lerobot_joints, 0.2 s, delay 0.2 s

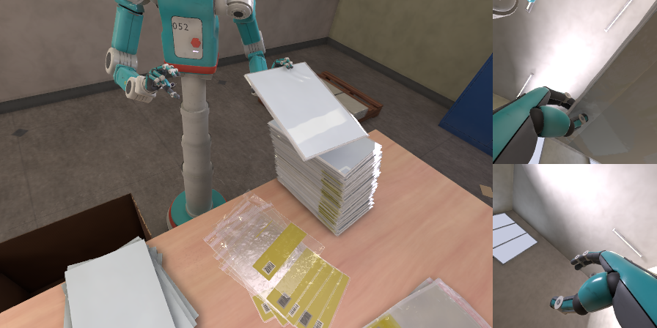R joints 18 19 -34 98 -3 27 35, 366 17 1196, 63 77 -4, 2 3 100, 47, tips 9 3 82, 16 59 82, 4 59 83, -6 26 44, -14 26 39. L joints -40 16 15 113 40 74 -22, 189 310 1174, 80 52 31, 31 9 -95, 3, tips 11 -27 82, 15 -39 83, 4 -40 83, -7 -28 37, -15 -28 34. Torso joints 545. Camera 933 151 1531, -70 7 -71, 0 100 10
{"right_j1.pos": 18.5, "right_j2.pos": 19.1, "right_j3.pos": -33.6, "right_j4.pos": 98.1, "right_j5.pos": -2.7, "right_j6.pos": 27.4, "right_j7.pos": 34.7, "right_grip.pos": 74, "right_thumb_x.pos": 9.4, "right_thumb_y.pos": 2.6, "right_thumb_z.pos": 82.2, "right_index_x.pos": 15.9, "right_index_y.pos": 59.3, "right_index_z.pos": 82.4, "right_middle_x.pos": 4.4, "right_middle_y.pos": 59.3, "right_middle_z.pos": 82.8, "right_ring_x.pos": -6.2, "right_ring_y.pos": 26.4, "right_ring_z.pos": 43.8, "right_little_x.pos": -14.3, "right_little_y.pos": 26.2, "right_little_z.pos": 38.8, "left_j1.pos": -39.6, "left_j2.pos": 15.6, "left_j3.pos": 15.3, "left_j4.pos": 113.0, "left_j5.pos": 40.5, "left_j6.pos": 74.3, "left_j7.pos": -22.3, "left_grip.pos": 4, "left_thumb_x.pos": 10.6, "left_thumb_y.pos": -26.9, "left_thumb_z.pos": 81.7, "left_index_x.pos": 14.8, "left_index_y.pos": -39.0, "left_index_z.pos": 82.6, "left_middle_x.pos": 3.6, "left_middle_y.pos": -40.0, "left_middle_z.pos": 82.6, "left_ring_x.pos": -7.1, "left_ring_y.pos": -28.2, "left_ring_z.pos": 36.8, "left_little_x.pos": -14.5, "left_little_y.pos": -27.6, "left_little_z.pos": 33.8, "t1.pos": 544.6}

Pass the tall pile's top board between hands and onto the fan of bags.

{"right_j1.pos": 18.4, "right_j2.pos": 19.1, "right_j3.pos": -33.6, "right_j4.pos": 98.2, "right_j5.pos": -2.7, "right_j6.pos": 27.4, "right_j7.pos": 34.7, "right_grip.pos": 74, "right_thumb_x.pos": 9.5, "right_thumb_y.pos": 3.0, "right_thumb_z.pos": 82.2, "right_index_x.pos": 15.9, "right_index_y.pos": 58.6, "right_index_z.pos": 82.4, "right_middle_x.pos": 4.4, "right_middle_y.pos": 58.9, "right_middle_z.pos": 82.8, "right_ring_x.pos": -6.2, "right_ring_y.pos": 26.4, "right_ring_z.pos": 43.9, "right_little_x.pos": -14.2, "right_little_y.pos": 26.2, "right_little_z.pos": 38.4, "left_j1.pos": -27.6, "left_j2.pos": 14.5, "left_j3.pos": 8.8, "left_j4.pos": 112.6, "left_j5.pos": 39.0, "left_j6.pos": 69.4, "left_j7.pos": -25.6, "left_grip.pos": 0, "left_thumb_x.pos": 15.0, "left_thumb_y.pos": -38.9, "left_thumb_z.pos": 76.6, "left_index_x.pos": 14.0, "left_index_y.pos": -33.1, "left_index_z.pos": 80.6, "left_middle_x.pos": 3.4, "left_middle_y.pos": -31.7, "left_middle_z.pos": 78.3, "left_ring_x.pos": -7.2, "left_ring_y.pos": -28.3, "left_ring_z.pos": 36.4, "left_little_x.pos": -14.1, "left_little_y.pos": -26.9, "left_little_z.pos": 33.7, "t1.pos": 544.6}
